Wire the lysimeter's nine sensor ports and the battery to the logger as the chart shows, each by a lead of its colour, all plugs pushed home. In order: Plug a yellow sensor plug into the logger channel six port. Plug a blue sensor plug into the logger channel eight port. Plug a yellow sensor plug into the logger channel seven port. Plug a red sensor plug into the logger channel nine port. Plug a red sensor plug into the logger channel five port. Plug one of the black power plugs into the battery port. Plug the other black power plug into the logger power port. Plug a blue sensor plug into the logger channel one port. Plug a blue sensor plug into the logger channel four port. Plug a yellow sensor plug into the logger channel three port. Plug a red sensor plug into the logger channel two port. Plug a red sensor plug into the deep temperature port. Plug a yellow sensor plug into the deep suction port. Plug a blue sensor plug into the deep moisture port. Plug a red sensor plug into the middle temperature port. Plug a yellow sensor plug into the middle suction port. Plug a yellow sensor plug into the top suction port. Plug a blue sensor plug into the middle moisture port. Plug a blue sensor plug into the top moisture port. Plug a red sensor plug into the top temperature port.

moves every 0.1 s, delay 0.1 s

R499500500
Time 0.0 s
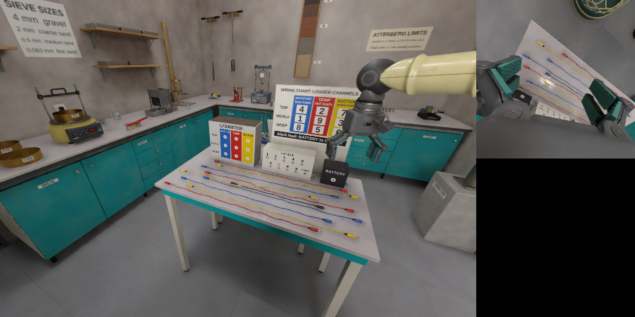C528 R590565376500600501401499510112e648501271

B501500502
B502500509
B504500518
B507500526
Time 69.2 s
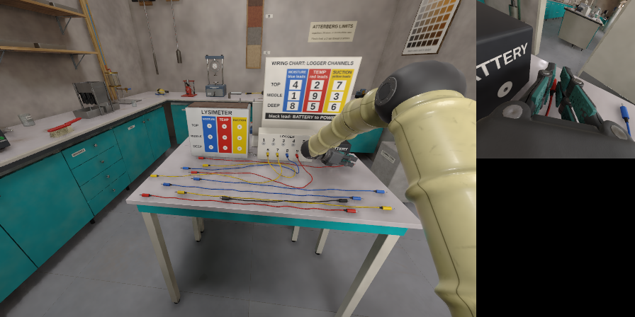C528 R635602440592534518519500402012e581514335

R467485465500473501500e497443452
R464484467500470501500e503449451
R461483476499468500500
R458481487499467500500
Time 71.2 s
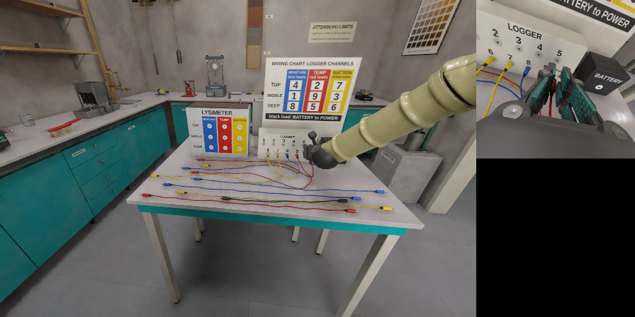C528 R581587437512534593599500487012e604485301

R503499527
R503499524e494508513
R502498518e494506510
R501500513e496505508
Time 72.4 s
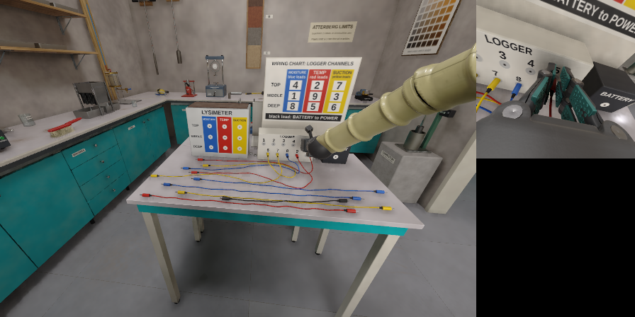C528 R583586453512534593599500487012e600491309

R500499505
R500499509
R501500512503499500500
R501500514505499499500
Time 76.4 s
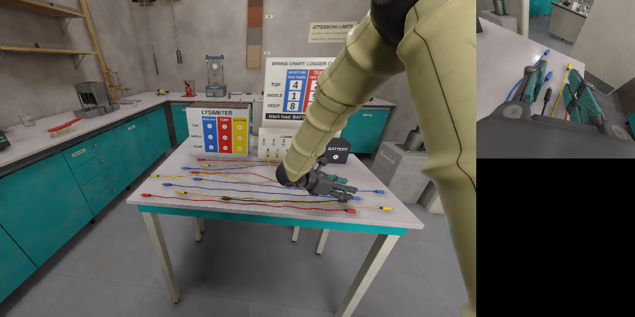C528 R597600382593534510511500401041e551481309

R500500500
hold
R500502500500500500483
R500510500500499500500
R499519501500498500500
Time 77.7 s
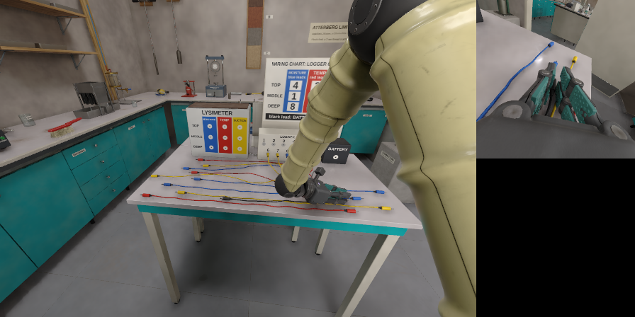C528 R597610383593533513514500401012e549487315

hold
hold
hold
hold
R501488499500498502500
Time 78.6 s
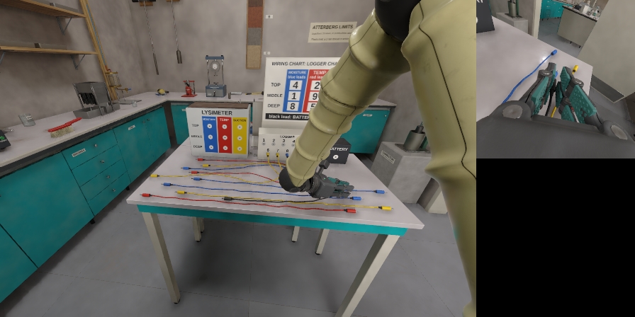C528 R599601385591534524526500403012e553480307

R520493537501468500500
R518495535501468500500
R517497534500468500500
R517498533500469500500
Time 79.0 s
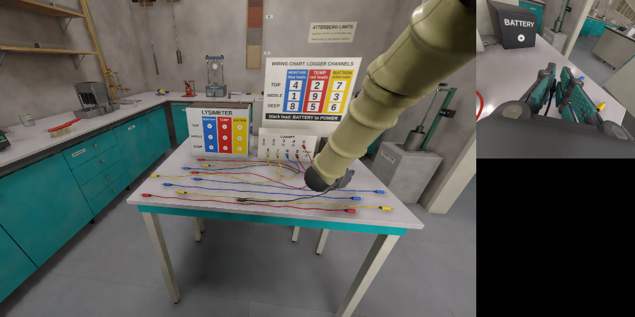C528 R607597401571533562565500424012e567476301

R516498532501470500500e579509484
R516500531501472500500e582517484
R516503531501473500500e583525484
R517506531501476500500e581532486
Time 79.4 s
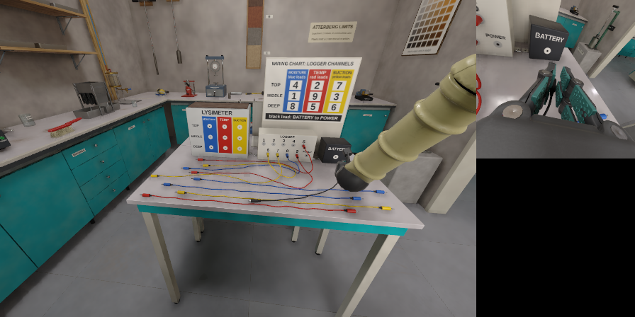C528 R614596415540533586591500458012e598479295

R518510530500481500500e570537492
R516513528500486500500e555536498
R511511521501492500500e536529502
R505507513e521519503
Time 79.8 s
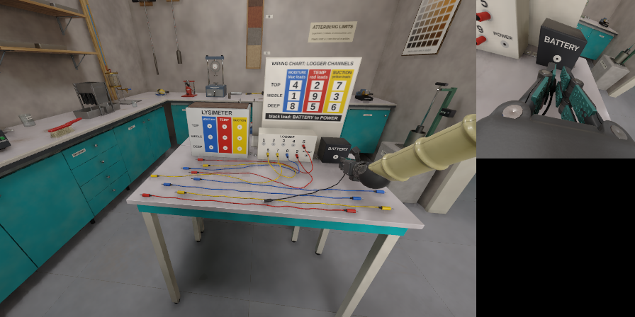C528 R621600428515533593599500485012e625493292

R501503506e513512501
R500501502500500500500e509507499
Re505504498
hold
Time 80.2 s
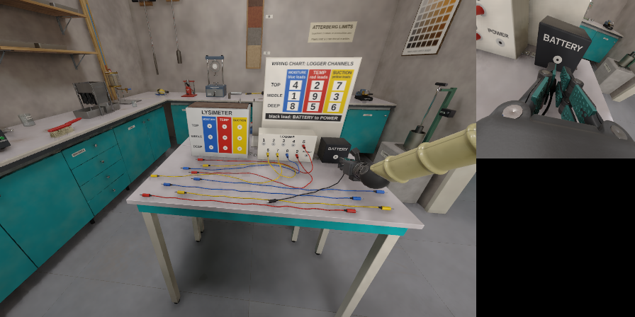C528 R623602431512532594599500487012e632499293

hold
hold
R501497513e508509503
R503495526499499500500e508514508
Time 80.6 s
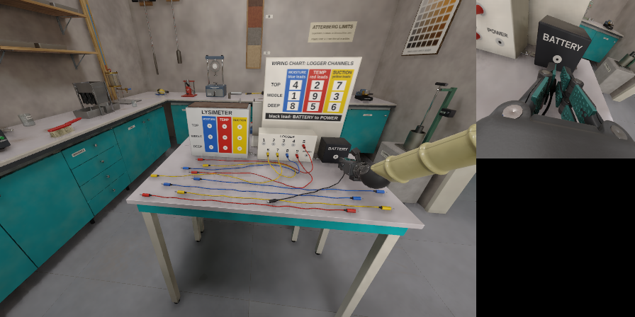C528 R623602431512532594599500487012e632499293

R504496529e500511513
R502496525
R502496519
R501498514
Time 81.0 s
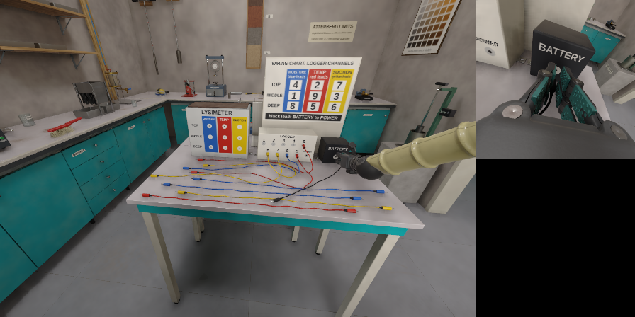C528 R625600442512533594599500488012e633504297

R501500509
R500500506
R500499505
R500499505
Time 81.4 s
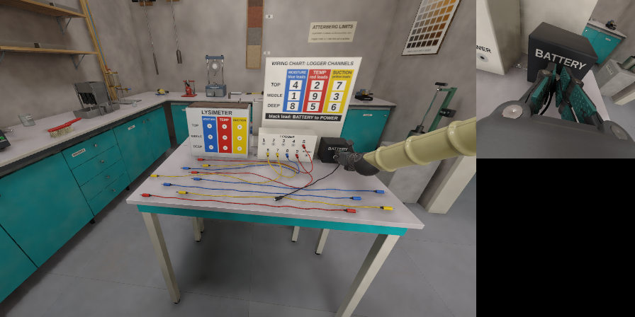C528 R625600447512533594599500488012e632505300

R500499504
hold
hold
hold
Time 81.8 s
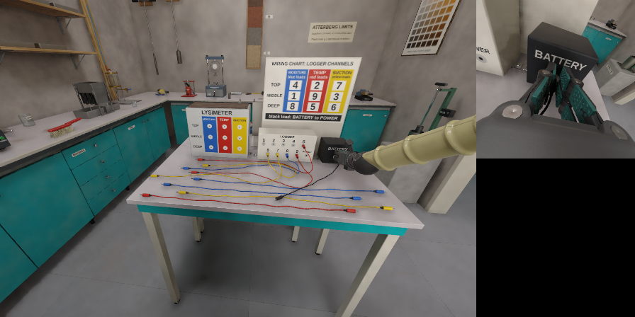C528 R625600448512533594599500488011e632505301

hold
hold
hold
hold
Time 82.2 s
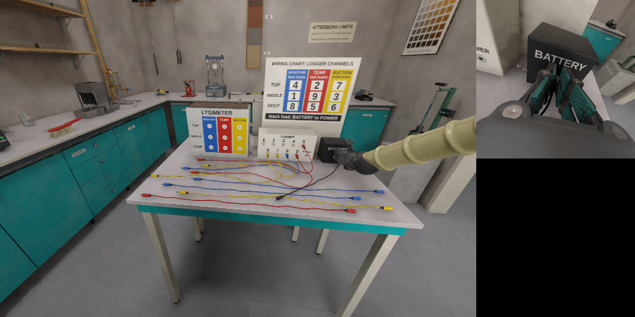C528 R625600448512533594599500488011e632505301

hold
hold
hold
hold
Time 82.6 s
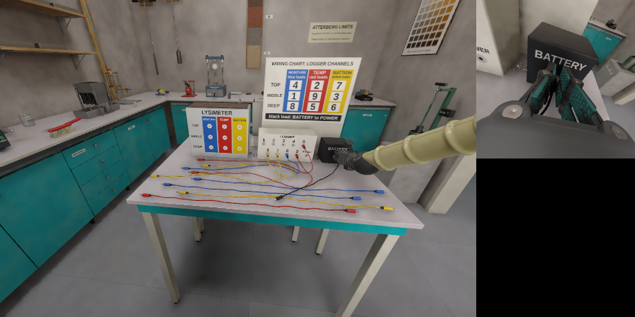C528 R625600448512533594599500488011e632505301

R500499506502500500500
R500499509
R500499512503499499500
R500499513
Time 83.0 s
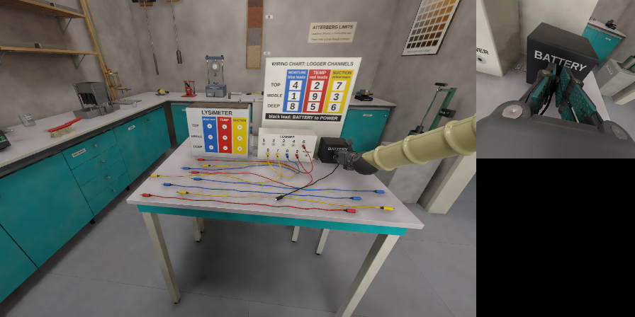C528 R626600449512533594599500487011e632506302

hold
R500498509503500500500
R500498504502501500500
R500498500500501500500
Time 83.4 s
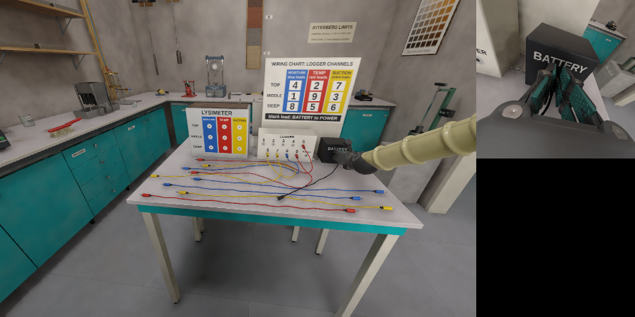C528 R626600450511533594599500488012e632507302

R499498499
hold
hold
R499499500500500500500
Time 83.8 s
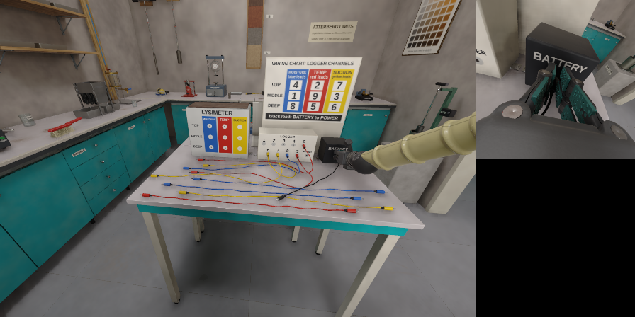C528 R626600449513533594599499487012e631506302

hold
hold
hold
R500499499500500500511
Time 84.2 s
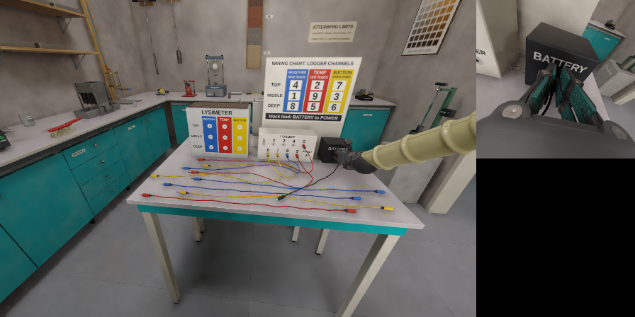C528 R626600449513533593599499487012e631506302

hold
hold
hold
R499495496500499500500
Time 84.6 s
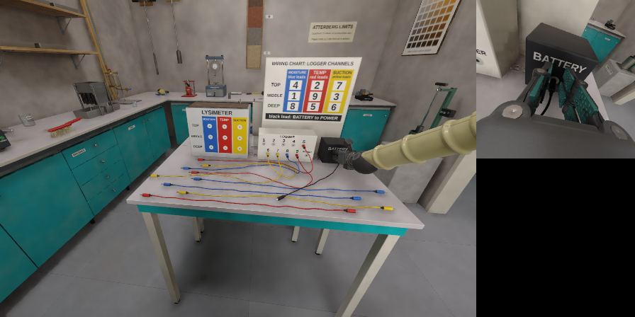C528 R626600449513533593599499487023e631506302

R497481484501496501500
R491473474501492501500
R477479469500484500503e534501459
R463490470499477500505e546519459
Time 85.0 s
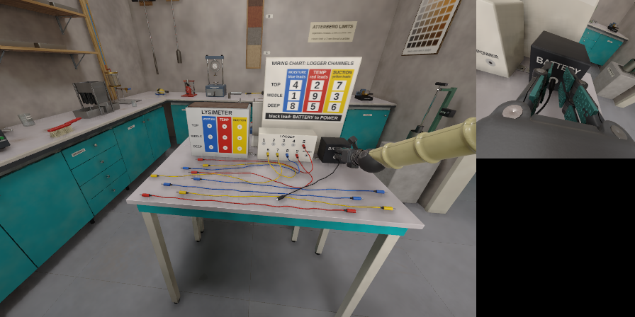C528 R624593443507532594600501493023e637504293

R460496473499474500500e554536462
R464497476500475500500e556552467
R465499477500475500503e556566471
R468499480500476500500
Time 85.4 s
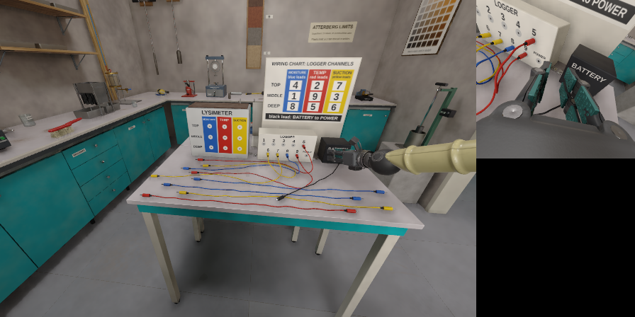C528 R609590431475533591597500526028e656515278

R472498481500478501500
R474498482500478501500e532571489
R473498481500477500503e521559496
R468497479501474500500e512545503
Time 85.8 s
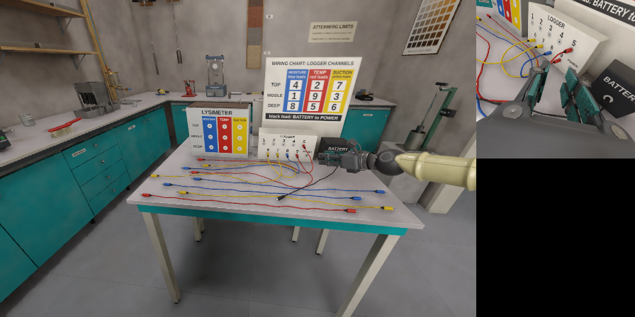C528 R596590423448534578583500555031e673542271

R465498476501471501503e504529510
R460498473500468501500
R457497471500465501503
R453497469500463501500
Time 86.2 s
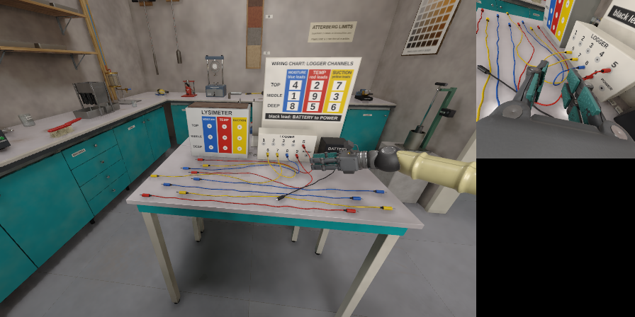C528 R582589413421534551555499584037e675555274

R451498468500463501500
R450503466499464500500e479505542
R450510464499465500500
R456518467499471501500
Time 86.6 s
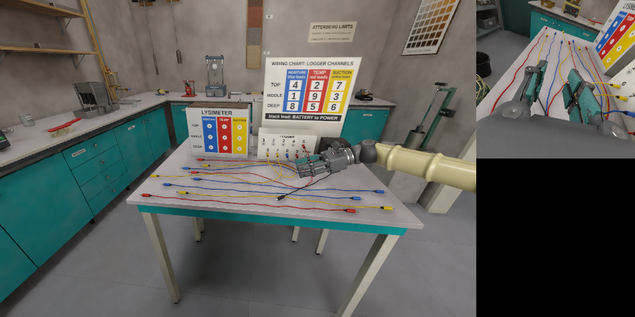C528 R562589399406535505505500600040e669558289

R465523474500480501500
R477520483500489500500
R487515493
R493508499
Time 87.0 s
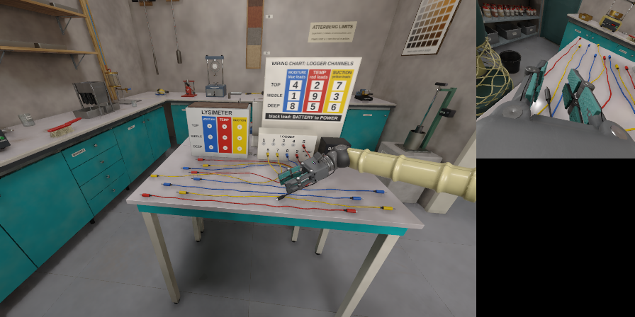C528 R547598388409534476474500597040e662560301

R497503500500499500500
hold
hold
R501509500500500500487
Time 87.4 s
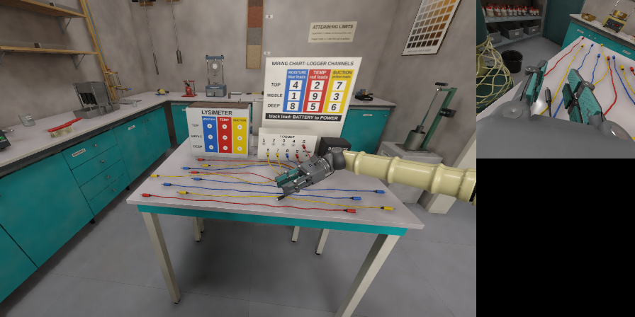C528 R545600388410534475473500596040e661560302

R502518500
R502520500500499500500
R501515500e500508502
R499508500e500508502
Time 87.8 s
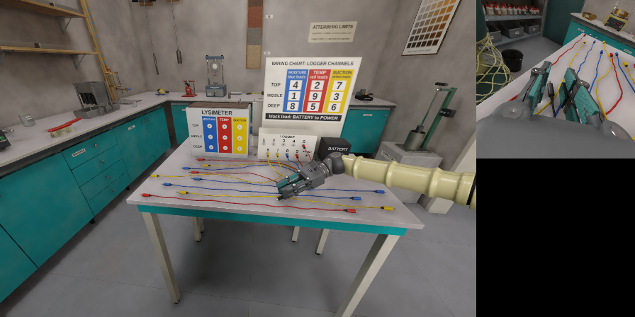C528 R546606388410534474472500596027e660562303

R499503499e500504501
hold
R499501500
R499501500500500500473
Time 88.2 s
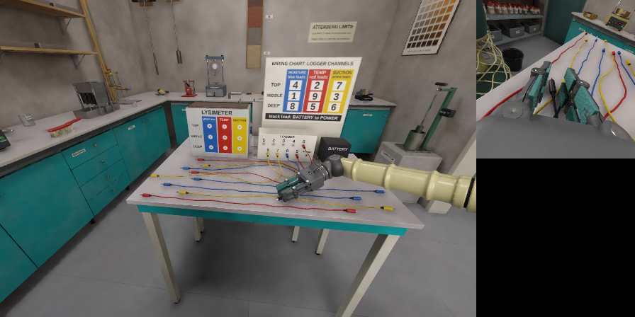C528 R546608388410534474472500596027e661564303

hold
hold
hold
hold
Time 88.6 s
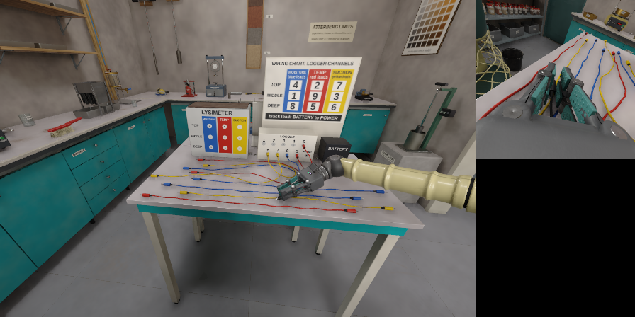C528 R546608388410534474472499596012e661565303

hold
hold
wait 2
R499490500
R499480500
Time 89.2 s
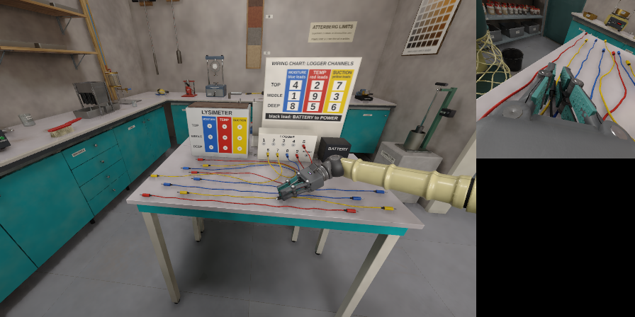C528 R546608388410534474472500596012e661565303

R499478499
R499483499
R500490500
R500496500
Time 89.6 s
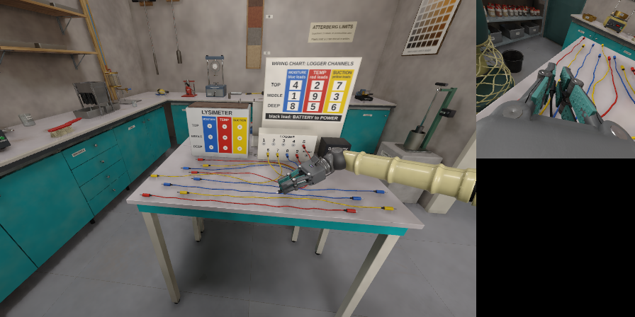C528 R546599388410534474472500596012e661561303

hold
hold
hold
R501484499499501500500
R505469499499504500500e507490487
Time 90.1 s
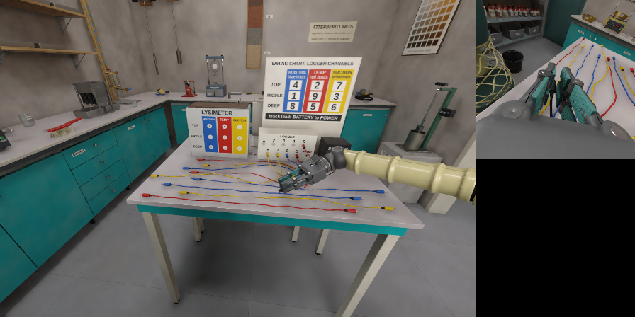C528 R546599387410534474472500596012e661560302

R520467507499514502500e517495473
R534477518497525504500e525501461
R540486524496531505500e527506456
R539493525497532505500
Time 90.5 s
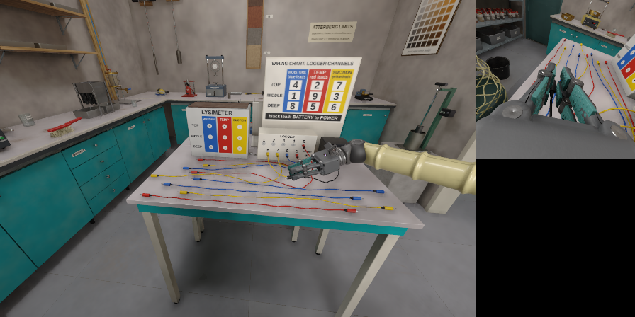C528 R556587392405530497497503600012e667558292

R536495524497533505500
R536495522497533505500
R535496521497533505500
R533496520497532504500
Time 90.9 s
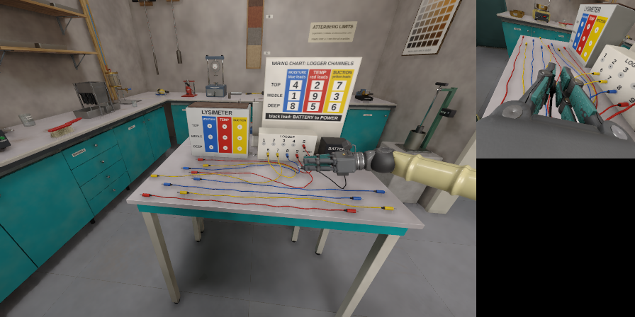C528 R573584403411524540543509590012e676560275

R529496518497529504500
R526497516497526503500e503486483
R524498515497524503500
R523498514498523503500
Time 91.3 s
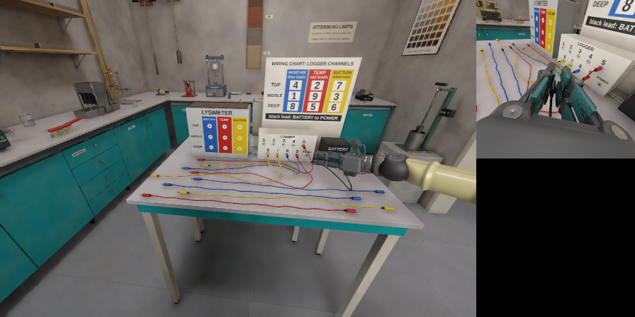C528 R585583410433521571574517565012e679557264

R524498514498523503500
R526500516497525503500e485456503
R529507522496529503500
R529517526496532504500
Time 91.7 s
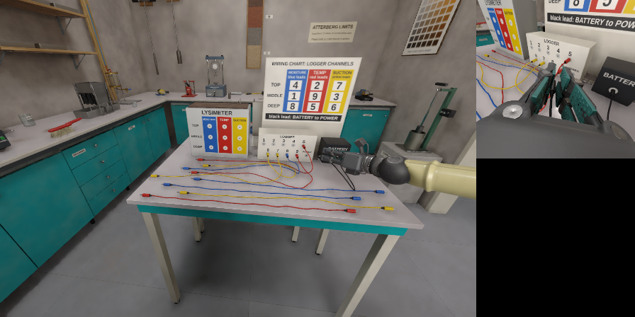C528 R596582417460521589591524535012e676542263

R525529528496532504500
R518537526496529503500
R510539522498521502500e477495545
R503533518499512501500e483503536
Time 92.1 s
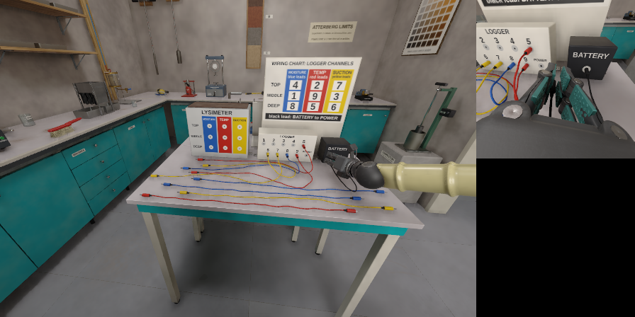C528 R606595428498525597595531494012e666532277

R500520514
R496510510
R496503505
R498500502
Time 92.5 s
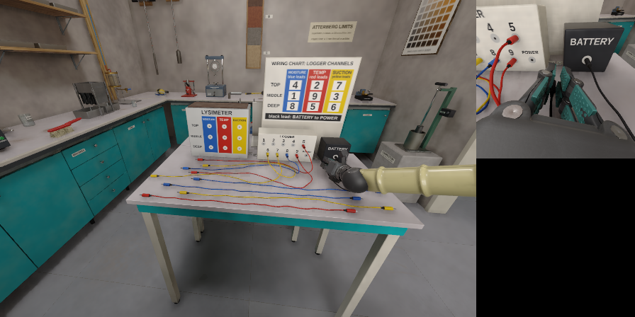C528 R605603434505525597594531487012e661534288

hold
hold
R500500499
hold
R500498505
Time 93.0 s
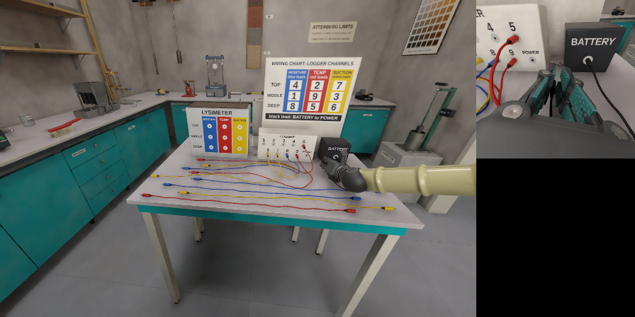C528 R606603434505525597594531487012e661534289

R501496517
R500494528
R494494533
R484495529
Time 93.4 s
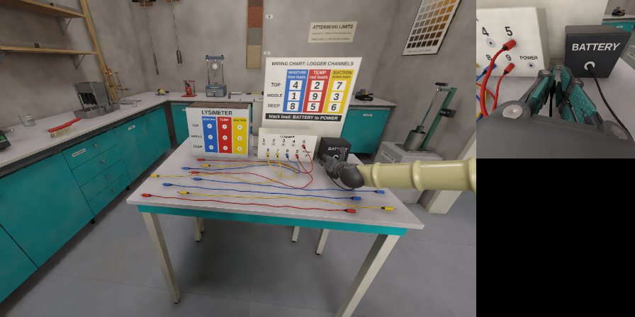C528 R606601441504525597594531487012e658533293

R473496518e477491524
R469498507
R474499503
R483500502
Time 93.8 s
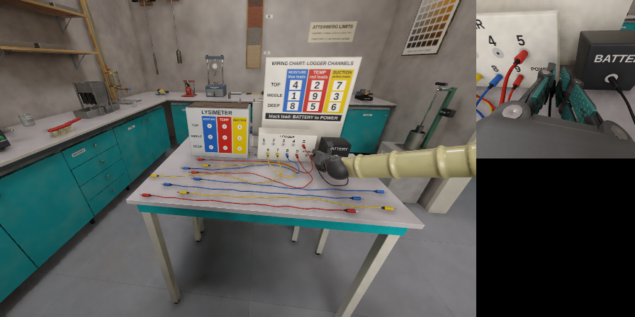C528 R597600449505525597594531487012e649530303

R491500502
R496499502
hold
R500500502
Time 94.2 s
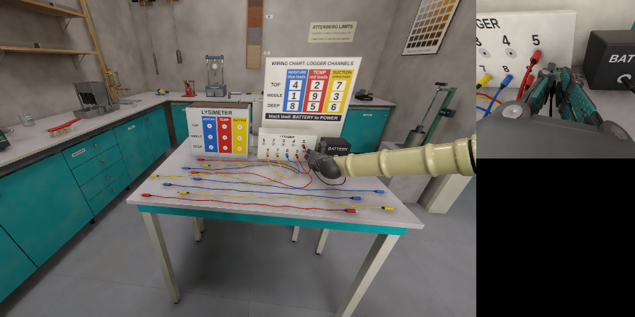C528 R592600451505525597594531487012e646530306

R500500503
R501499504
R501499505
R500499505
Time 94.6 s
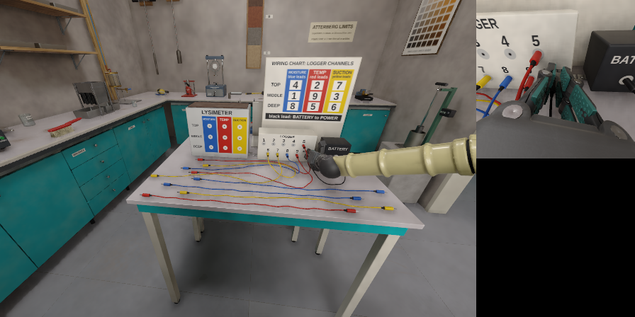C528 R592600452505526597594531487012e646530306

hold
hold
hold
R499499506502500500500
R501499509
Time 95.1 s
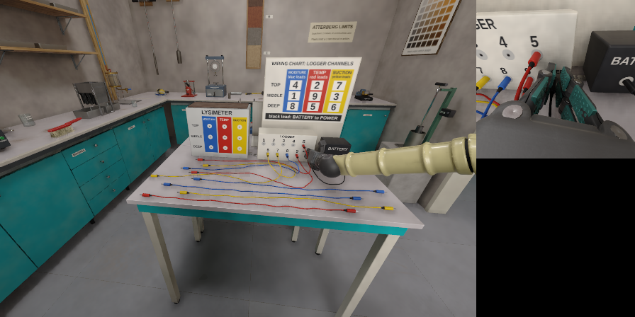C528 R592600452504526596594531487012e645530307

R501499512502500500500
R500499514503501499500
R500499510
hold
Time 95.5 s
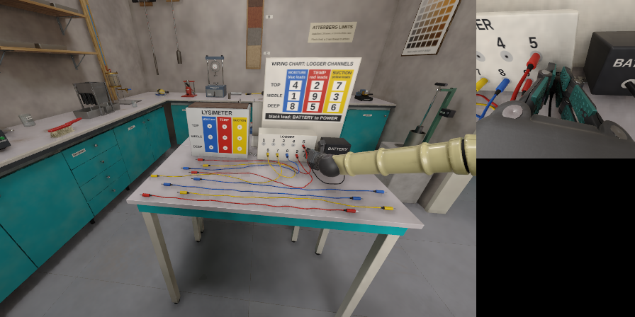C528 R592600454504525597594531488012e645531308

R500499505501501500500
R499499501500501500500
R499499500
R500499499
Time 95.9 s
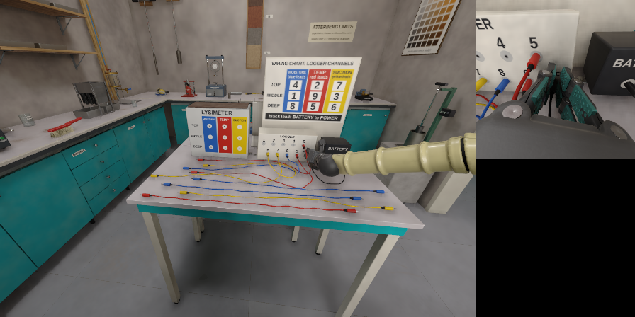C528 R592600454505526596594530487012e645530307

hold
hold
R499499500500500500511
hold
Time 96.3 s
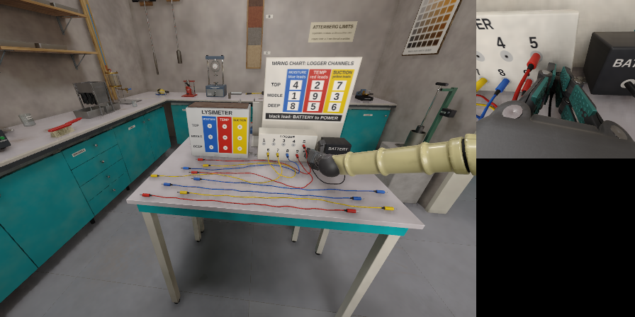C528 R592600454505526597594531487012e645530307

hold
hold
R499494493
R498482480e505485484
